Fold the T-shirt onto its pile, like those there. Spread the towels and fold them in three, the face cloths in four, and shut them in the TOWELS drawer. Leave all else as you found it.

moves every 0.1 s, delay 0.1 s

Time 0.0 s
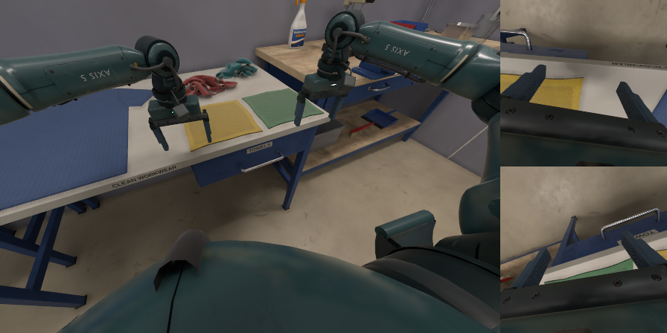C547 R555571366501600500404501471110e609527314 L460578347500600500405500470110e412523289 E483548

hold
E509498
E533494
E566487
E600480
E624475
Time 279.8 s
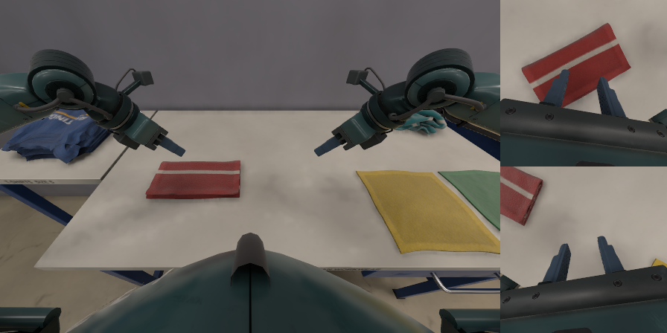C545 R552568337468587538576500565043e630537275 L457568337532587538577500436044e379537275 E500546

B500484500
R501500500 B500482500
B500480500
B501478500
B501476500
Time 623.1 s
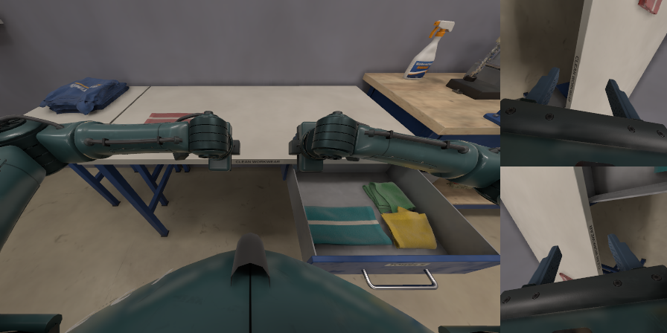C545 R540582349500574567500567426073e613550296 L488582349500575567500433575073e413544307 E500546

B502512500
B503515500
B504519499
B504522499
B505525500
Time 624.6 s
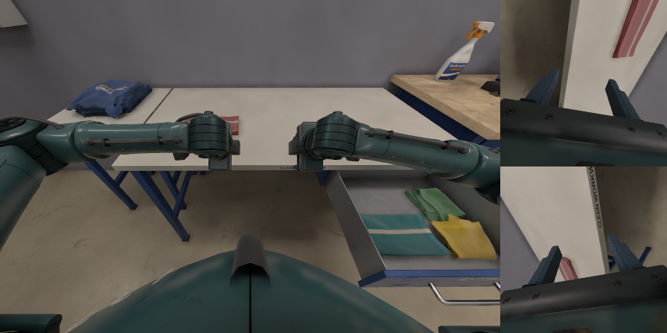C545 R540582349500574567500567426073e615550296 L488582349500575567500433575073e415544307 E500546

B508538500
B507538500
B507537500
B507535500
B507533500
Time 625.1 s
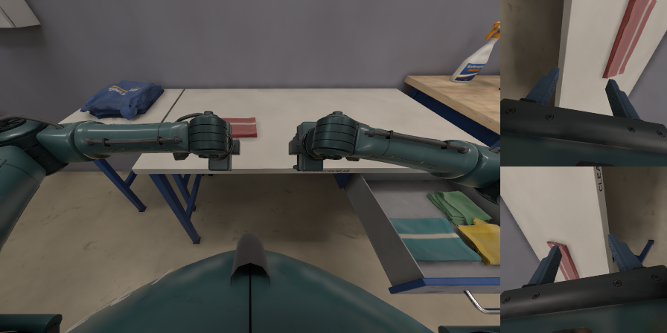C545 R540582349500574567500567426073e615550296 L488582349500575567500433575073e415544307 E500546

B506531499
B506529499
B505527500
B505524500
B504520500
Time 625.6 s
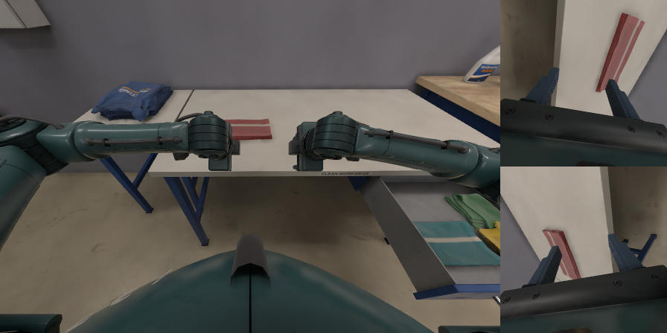C545 R540582349500574567500567426073e615550296 L488582349500575567500433575073e414544307 E500546

B503516500
B502513500
B502510500
B501506500
hold
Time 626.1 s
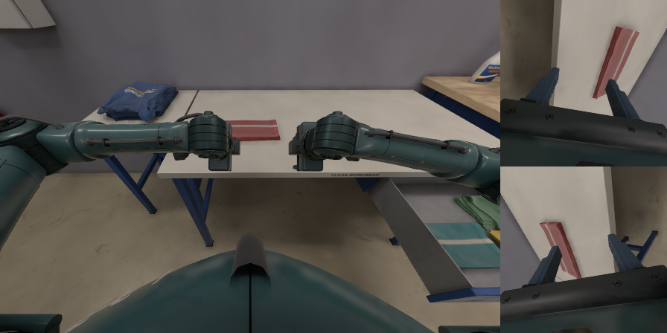C545 R540582349500574567500567426073e614550296 L488582349500575567500433575073e413544307 E500546

hold
hold
hold
R498500508 L499500508501500500500
R496500517501499501500 L498500517
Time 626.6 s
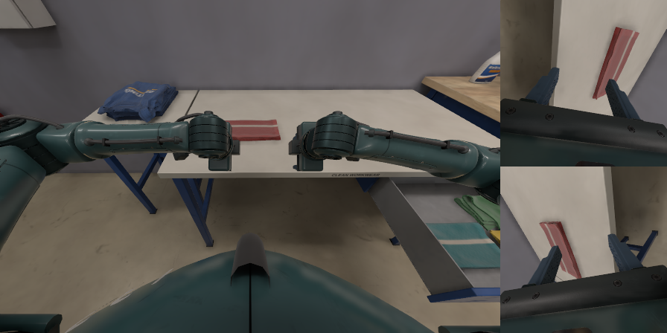C545 R540582349500574567500567426073e613550296 L488582349500574567500433574073e413544307 E500546

R493500527503499501500 L497501527502501499500
R491500535504499501500 L497500534503501498500
R489500541504498501500 L496500540504501498500
R489500545504498502500 L496500544505501498500
R489499548505498502500 L496500547505502498500
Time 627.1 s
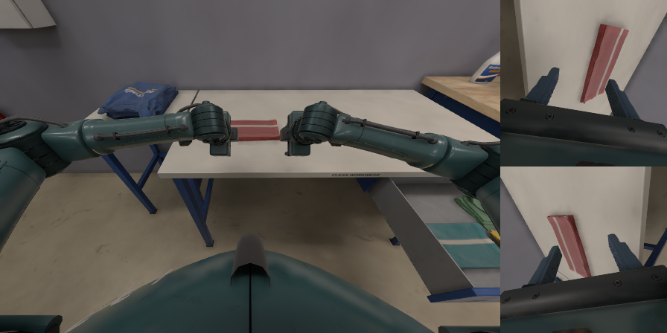C545 R536582367497570571500571430073e608551300 L486582367503571571500429571073e412545307 E500546

R489499547505498502500 L496500546505502499500e506500503
R488499548506498502500 L496500547506502499500e508499504
R488500548506498502503 L497500547506502498503
R489500547506497502500e477499512 L497501547506502498500
R489501546506497502500e476499511 L497502546506502498500
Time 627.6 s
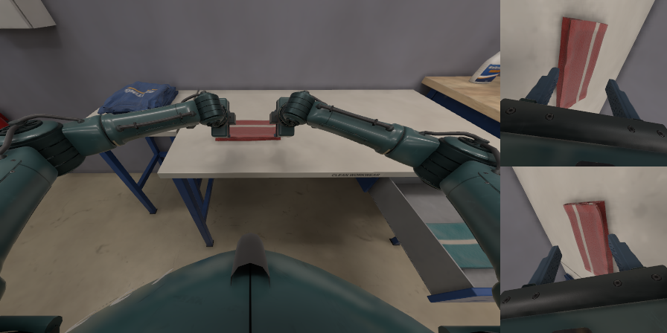C545 R530582392493564577501577436073e597552307 L484582392507564577500423564073e416546309 E500546

R489507546506498502500e473502510 L498507545506502498500
R489514544506498502500e469509509 L498513543506502498500
R491519539506498502500e470510507 L499518539506502498500
R493519533505498502500 L499518533505502498500
R495515525504498501500 L500514525504502499500
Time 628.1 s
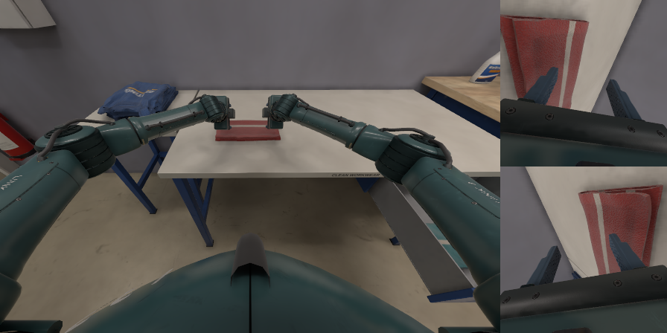C545 R525589415487555582501583444076e582555312 L482588415512555582500417556076e426550312 E500546

R496511517503499501500 L500510517
R497506509 L500505509
R499502503 L500502503501500500500
hold
hold
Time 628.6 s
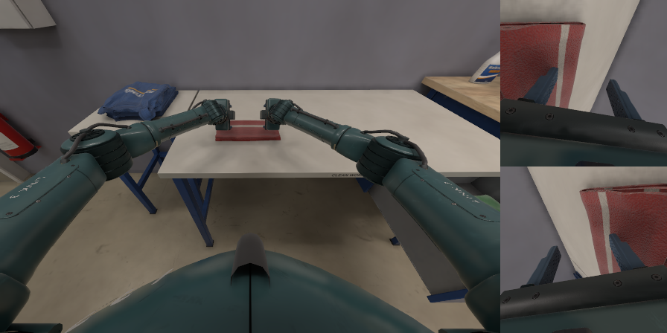C545 R523592421486553584501585447076e573556313 L482592421513553584500415553076e433553313 E500546

hold
R500501500 L500501500
R500502500 L500502500
R500503501 L501503500
R500503501 L501504500
R500504500 L500504500
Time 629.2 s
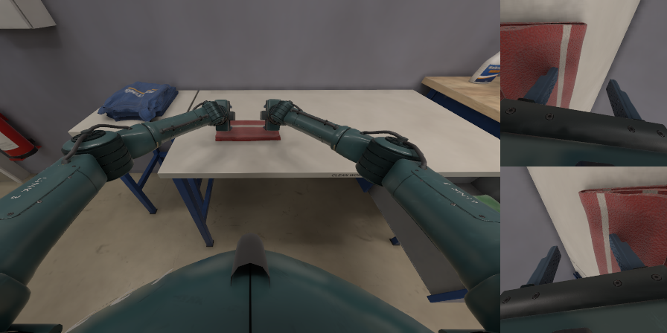C545 R523593422486552584501585447076e573557313 L482593421513553584500415553076e434553313 E500546

R500505499 L500504500
R500504500 L500504500
R500504500 L500504500
R499503500 L499503500
R499503500 L500503500
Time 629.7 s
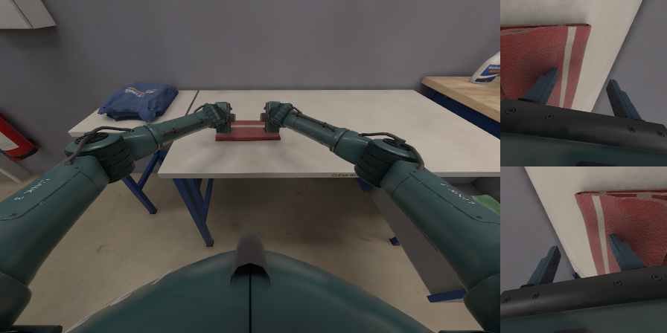C545 R523596421486553584501585447076e572558313 L482595421513553584500415553076e434554313 E500546

hold
R500501500
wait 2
R500502500
L500502499
R500502497 L500502497
R500501493 L499502494
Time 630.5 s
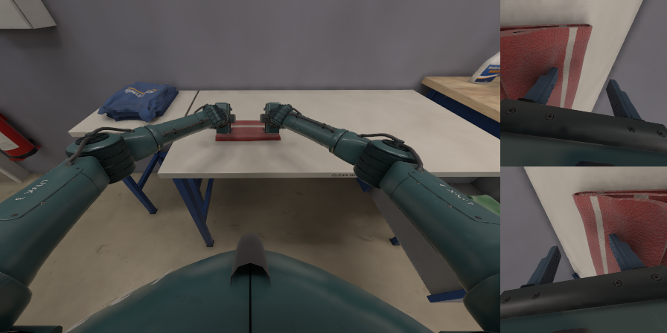C545 R523596421486552584501585447076e572558313 L482595421513552584500415553076e434555313 E500546

R501501489 L499501489
R501501486 L500501485
R500501483 L500502483
R501501481 L500502481
R501501480 L500502480
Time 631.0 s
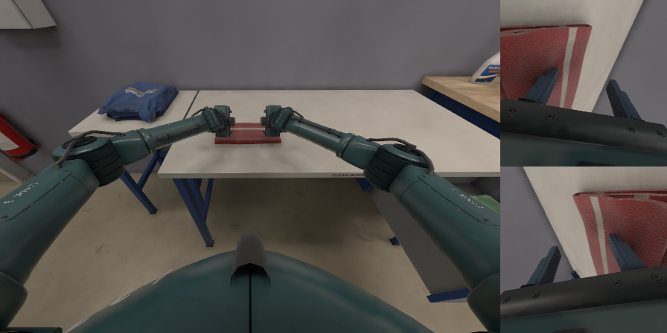C545 R523596415485552584501585447076e579560311 L482595415513552584500415553076e428556311 E500546

R501501480 L500501481
R500501481 L499501481
R501501481 L499502480
R501501481 L500502480e487499495
R500501480 L500502480
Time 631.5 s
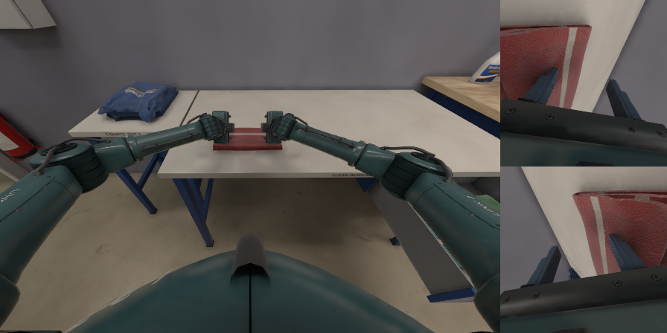C545 R523596405485552584500585447076e587563308 L482595405513552584500415553076e420557308 E500546

R500501481e512500495 L500501481
R500501481 L499502481
R501501481 L500502481
R501501480 L499501480
R500501481 L499501480
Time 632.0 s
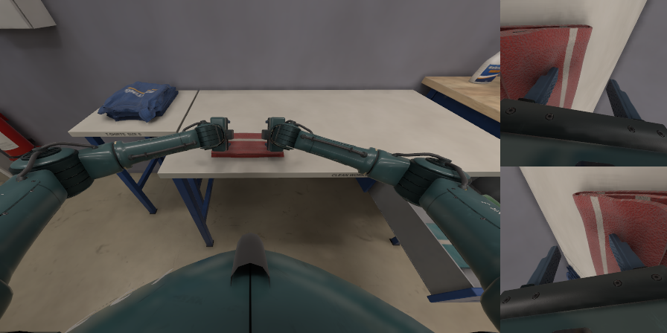C545 R523596394485552584500585447076e593564305 L483595394513552584500415553075e414558305 E500546

R500501481 L499502481
R501501481 L500502481
R501501481 L500501481
R500501481 L500501481
R500501481 L499501480
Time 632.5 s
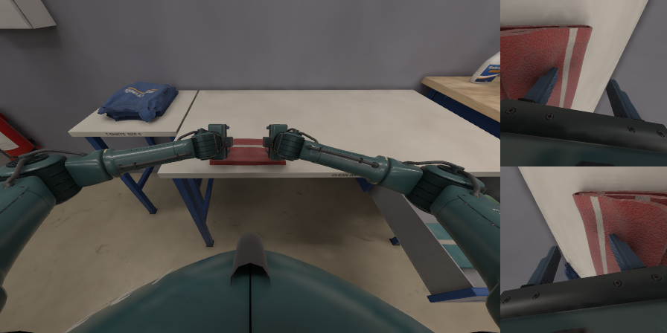C545 R524596383485552584500585447076e598566302 L483595384513552584500415553076e409559303 E500546

R501501481 L499501480
R501501481 L499502481
R500501481 L499501481e493499496
R500501481e506499497 L499501481
R500501482 L500501483
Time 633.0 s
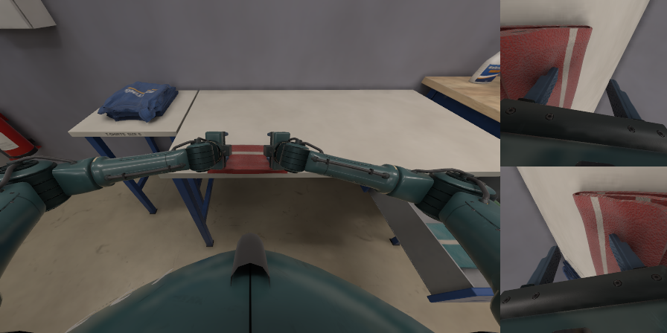C545 R523596373485552584500585447076e602567299 L482595373513552584500415553076e406560300 E500546

R501500485 L500502485
R501501488 L500501488
R501501492 L499501491
R500501496 L499501495
hold
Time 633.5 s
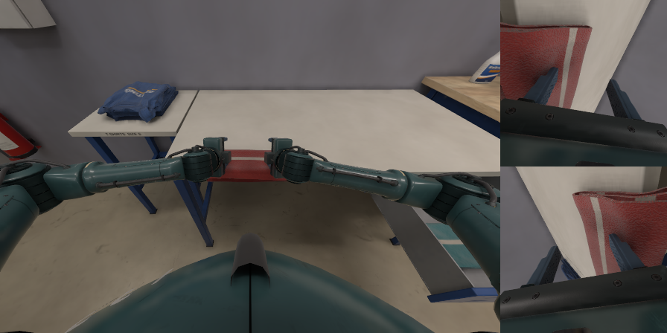C545 R524596365485552584500585447076e604567297 L483595366513552584500415553076e404560298 E500546

hold
L500501500
hold
hold
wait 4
R500495499500500499500
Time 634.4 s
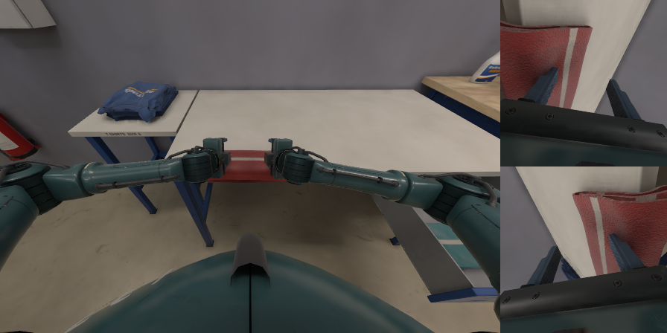C545 R524596365485552584500585447076e604567297 L483595366513552584500415553076e404561298 E500546

R501489497500500499504
R501485492501501498500
R502484487502502498500
R501488479503502499500
R502493472502502499500
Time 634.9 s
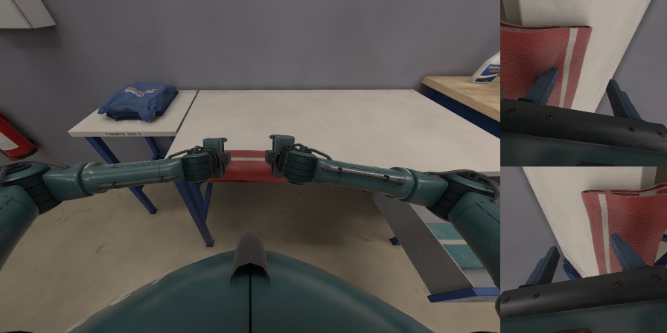C545 R524590361488551585501586449080e604566298 L483595366513552584500415553076e404561298 E500546

R502497468502502499500
R502499468503503499504
R502504470504504498500
R502508472506504498504e493511498
R502515476507504498500
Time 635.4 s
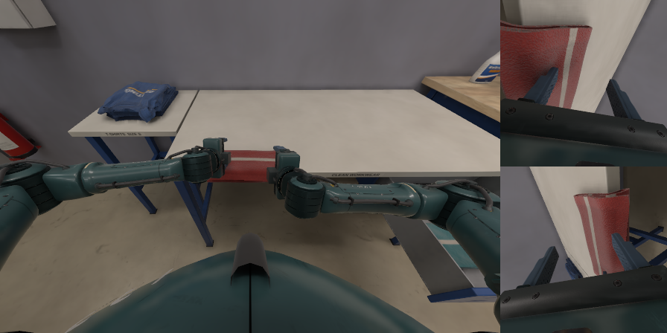C545 R525589344494546589501589454085e604570296 L483595366513552584500415553076e404560298 E500546

R501521481508504498500
R501527488509503499500
R500529495510502500506
R500528500509501500500
R500525502507500500500
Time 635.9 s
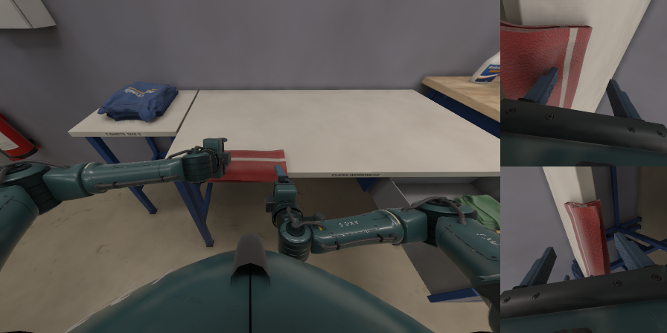C545 R526602336499530595500595470091e601579292 L482595366513552584500415553076e404561298 E500546

R501519503505500500500e497506497
R500514503504500500500e497503499
R500507502
hold
hold
